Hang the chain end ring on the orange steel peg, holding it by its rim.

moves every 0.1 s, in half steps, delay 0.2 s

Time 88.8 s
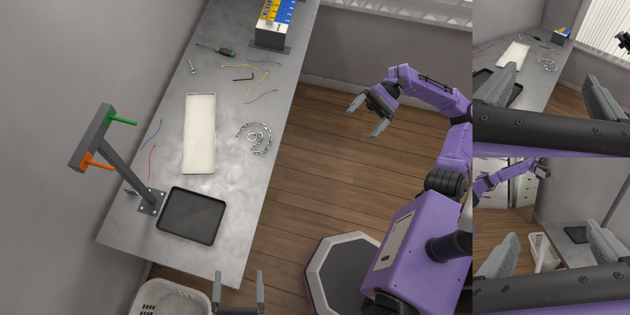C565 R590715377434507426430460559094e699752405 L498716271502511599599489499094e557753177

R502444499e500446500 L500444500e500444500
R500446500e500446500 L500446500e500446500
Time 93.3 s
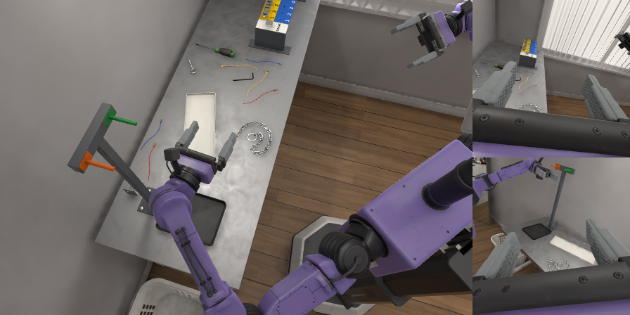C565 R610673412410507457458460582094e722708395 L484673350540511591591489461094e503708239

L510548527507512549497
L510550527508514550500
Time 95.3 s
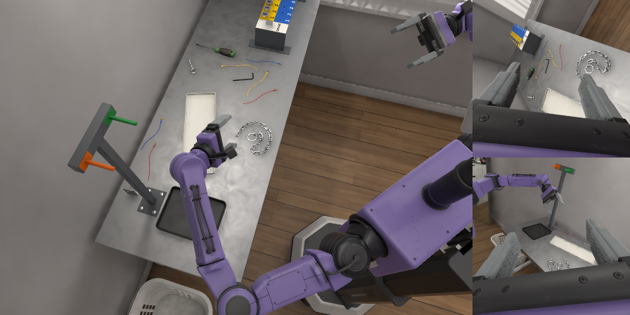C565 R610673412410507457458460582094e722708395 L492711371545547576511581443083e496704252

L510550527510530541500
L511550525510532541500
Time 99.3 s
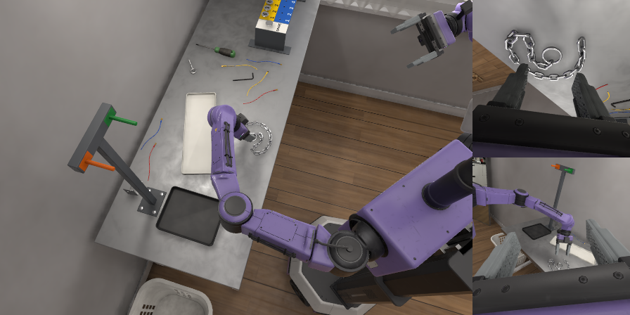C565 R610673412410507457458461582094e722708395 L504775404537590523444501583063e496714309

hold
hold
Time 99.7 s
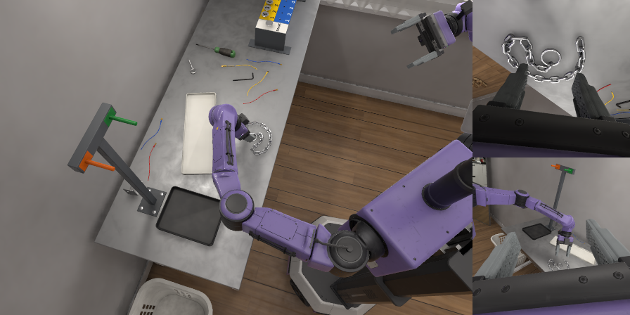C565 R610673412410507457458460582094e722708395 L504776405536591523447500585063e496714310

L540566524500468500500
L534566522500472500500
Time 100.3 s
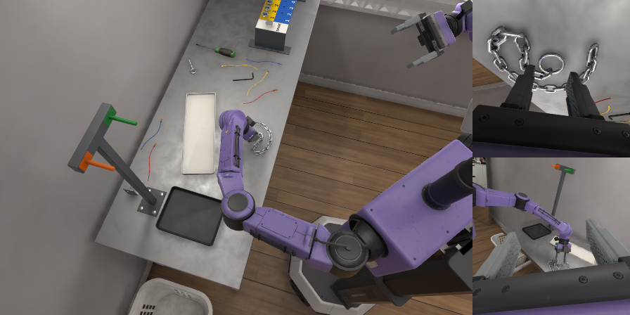C565 R610673412410507457458460582094e722708395 L510787409532591528434500575045e498718311

hold
hold
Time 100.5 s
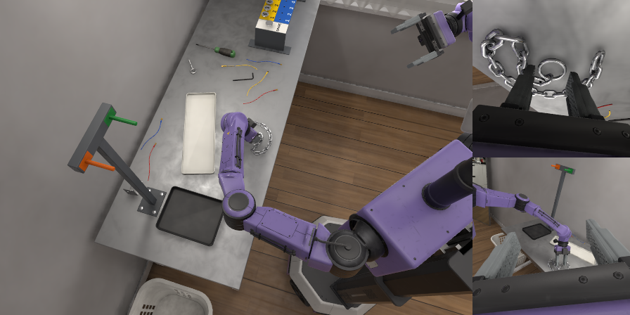C565 R610673412410507457458460582094e722708395 L511790409532590529432500574045e498720312

hold
L500504500
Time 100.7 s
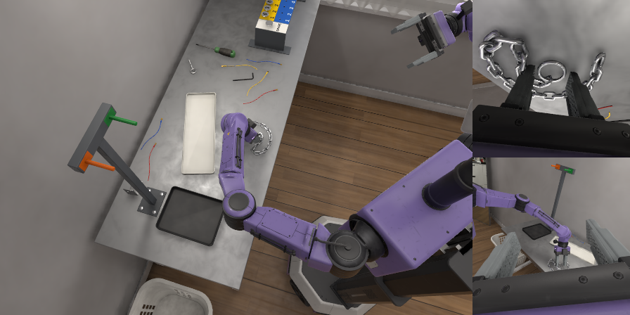C565 R610673412410507457458460582094e722708395 L511790409532590529432500573045e498720312

L500506500
hold
L500506500499500502460
L500506500499500502460
L500504500502500501461
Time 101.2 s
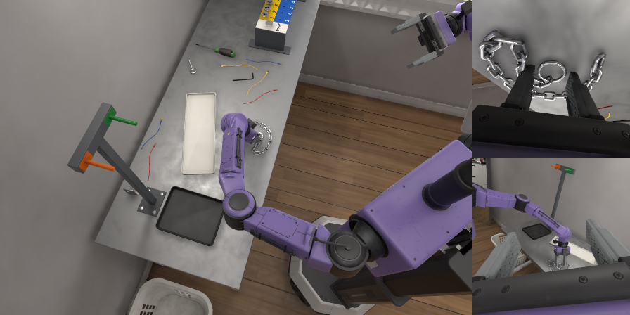C565 R610673412410507457458460582094e722708395 L511791409532590529432501573045e498720312

hold
hold
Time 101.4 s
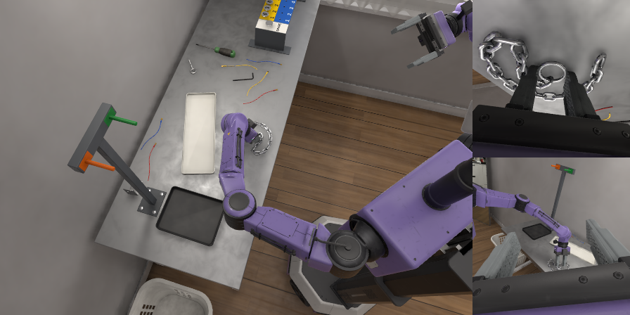C565 R610673412410507457458460582094e722708395 L511791409532590529432501573039e498720312

hold
hold
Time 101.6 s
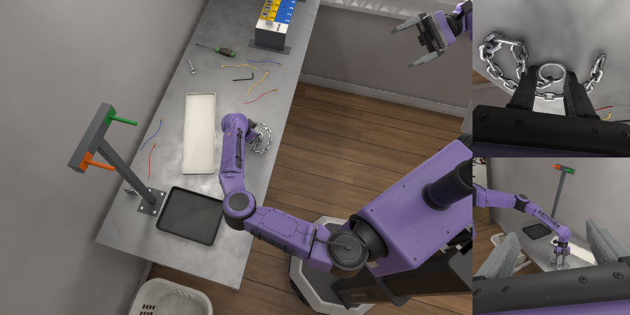C565 R610673412410507457458460582094e722708395 L511791409532590529432500573038e498720312

L500482500
L500456500499500502500
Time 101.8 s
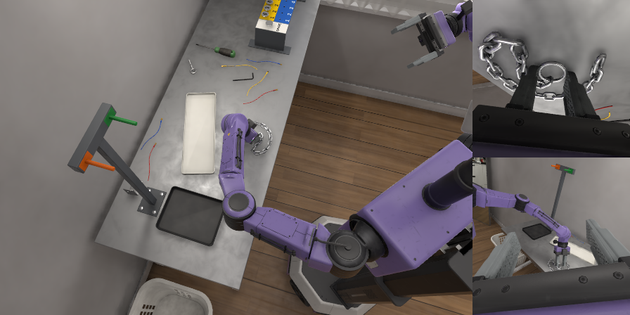C565 R610673412410507457458460582094e722708395 L511791409532590530432500573038e498720312

L499416502502502514500e489456485
L500382500506506526500e486438482
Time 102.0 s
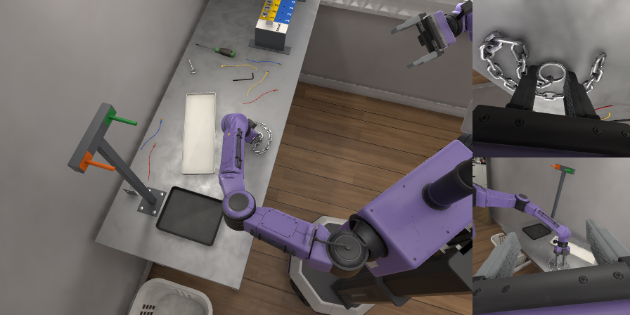C565 R610673412410507457458460582094e722708395 L511790409531590529432500573038e498720312

L500358500508508537500e487424481
L498350499507510542500e493414485
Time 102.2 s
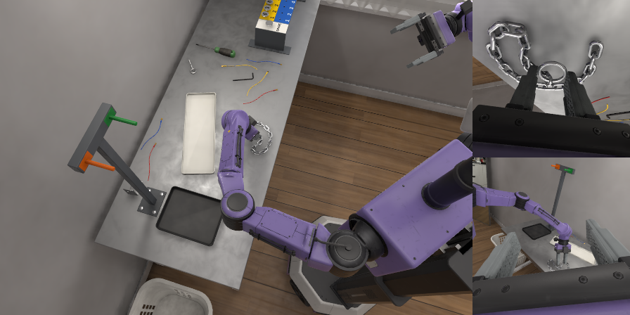C565 R610673412410507457458461582094e722708395 L510783409529591530432497574038e497717311

L500348500506510543500e500412490
L500346500506510543500e505418496
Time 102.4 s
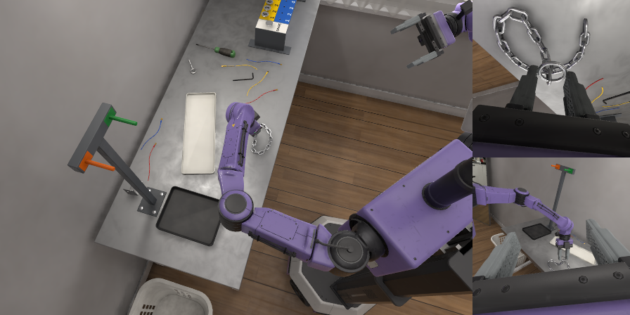C565 R610673412410507457458460582094e722707395 L511772409520593531435488575038e496711309

L500344500505510545500
L500344500505510545500
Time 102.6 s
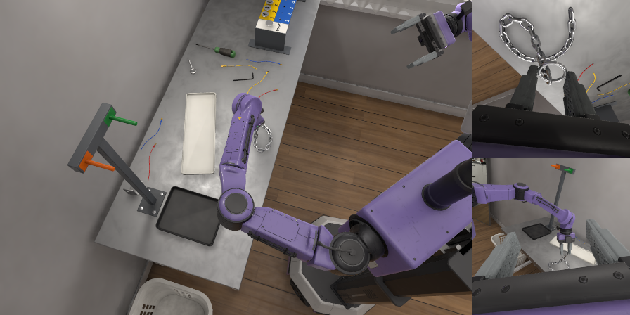C565 R610673412410507457458460582094e722708395 L510760409509594533439479577038e496704308

L498342499502510546500e523418509
L498342499501510547500
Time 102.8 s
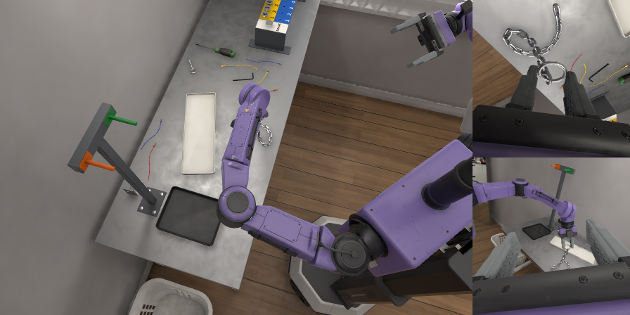C565 R610673412410507457458460582094e722708395 L510748409499594534444471578038e496698308

L500342500499510546500
L500342500499508546500e541418515
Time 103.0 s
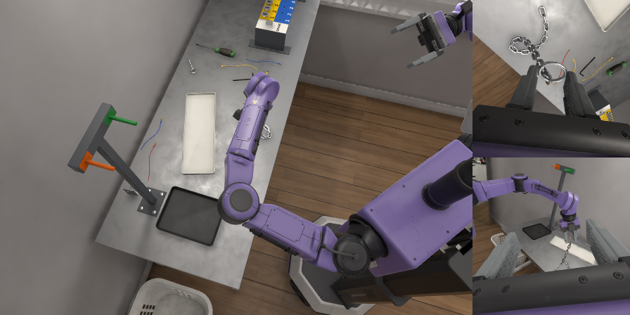C565 R610673412410507457458460582094e722708395 L510736409488593535450464579038e498691308

L501340498497508545500e544422517
L501340498496508546500e549426518
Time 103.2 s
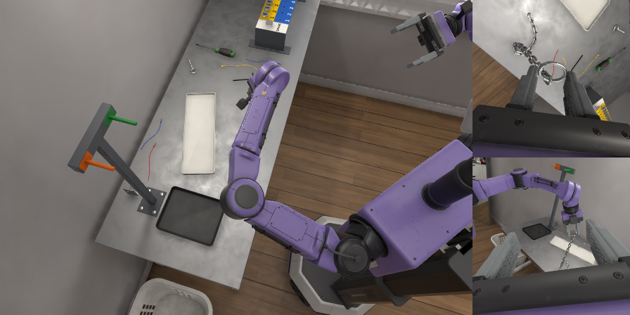C565 R610673412410507457458460582094e722708395 L510723409478591535458458580038e500685309

L501340498495508545500e556426518
L500340497493508547500e560428519
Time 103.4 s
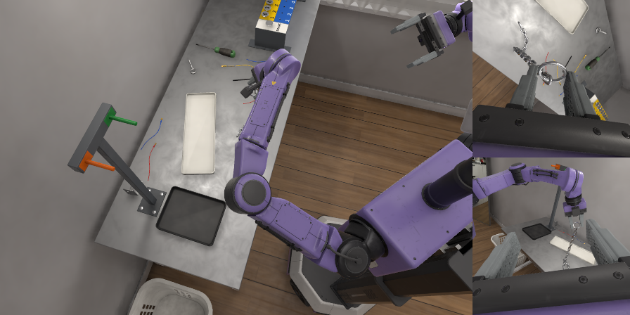C565 R610673412410507457458460582094e722708395 L510711409467588535465454582038e503678310

L499340494492506546500e563432515
L497342488491506547500e561438511
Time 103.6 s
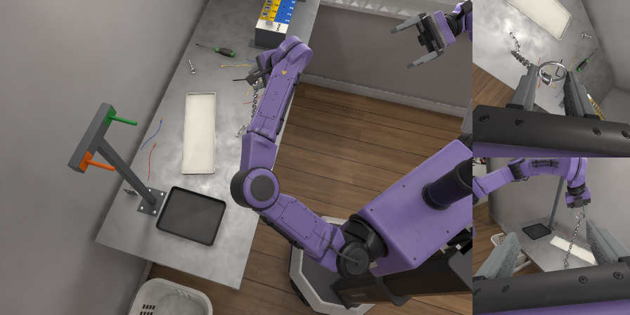C565 R610673412410507457458460582094e722708395 L510698409458584535473452583038e507673312

L485352472490506549500e550446499
L474366454488506548500e531456480
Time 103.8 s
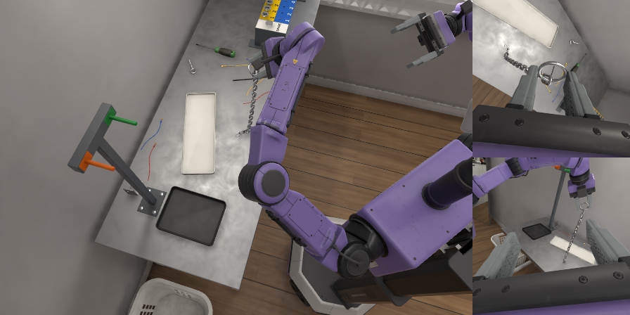C565 R610673412410507457458460582094e722708395 L510686409448579534480451585038e512667313

L454392427487508542500e499472453
L435420405483510534500
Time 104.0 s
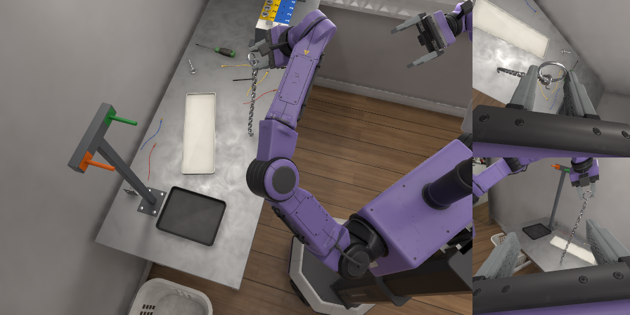C565 R610673412410507457458460582094e722707395 L509674407439572533488451587038e517662314

L422452385483512527500
L415476375482512522500e438520394
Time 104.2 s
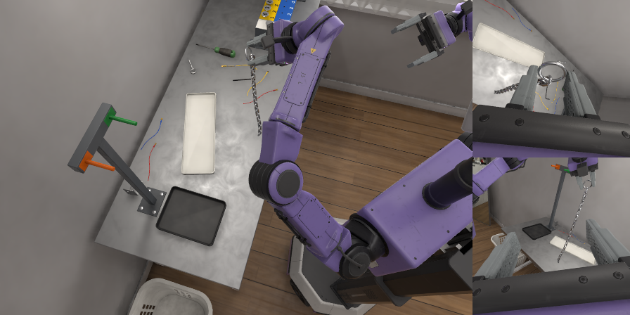C565 R610673412410507457458461582094e722708395 L505665402432566532496453588038e518660311

L411494370482512519500e433536388
L411502370481510516500e437546389
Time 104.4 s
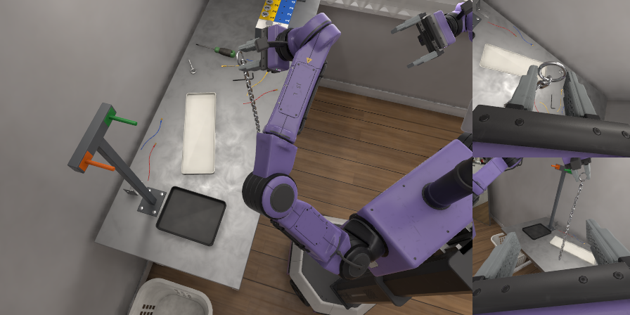C565 R610673412410507457458460582094e722708395 L499662393428562531503458591038e515659304

L410506372481510516500e444554389
L413508371483508517500e450562391
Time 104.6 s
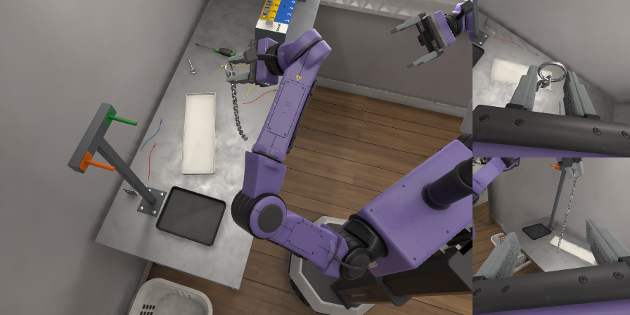C565 R610673412410507457458460582094e722708395 L492661382426560531508462592038e509661295

L413506371483508517500e459570392
L413506371483508517500e467576395
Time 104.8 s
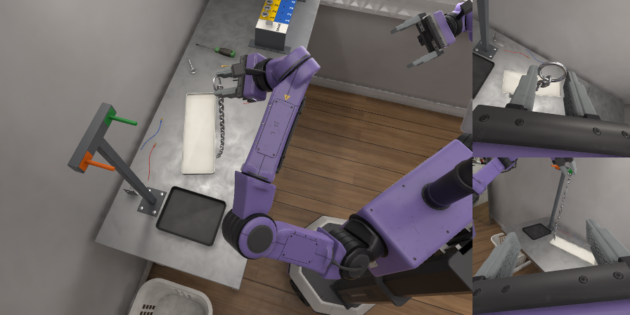C565 R610673412410507457458460582094e722708395 L485661372424558530512467594038e504665286

L413506371481508516500e474580398
L413506371481508516500
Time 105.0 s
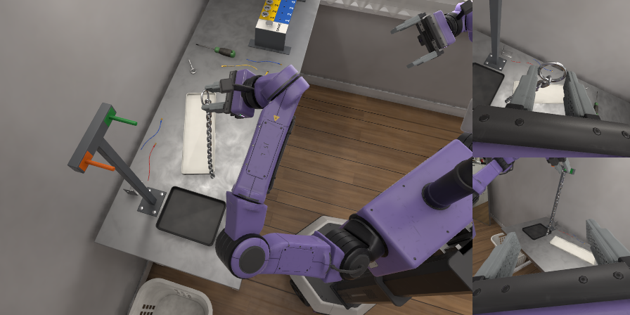C565 R610673412410507457458460582094e722707395 L478662362422555529516472595038e501671278

L413508371481508516500
L411508370481508516500
